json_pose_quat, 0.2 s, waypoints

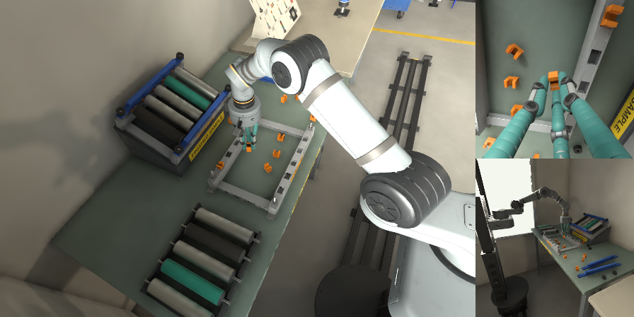R 636 -189 78, -1 0 -100, 59 81 -1, 20. Base. Camera 328 325 799, 35 -49 -80, -88 -47 -10
{"arm": {"position": [0.636, -0.189, 0.078], "rotation": [0.003, -0.309, -0.951, 0.002], "gripper": 0.020}, "base": [0.000, 0.000, 0.000]}

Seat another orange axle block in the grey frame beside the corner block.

{"arm": {"position": [0.672, -0.159, 0.094], "rotation": [0.000, -0.422, -0.907, 0.002], "gripper": 0.012}}
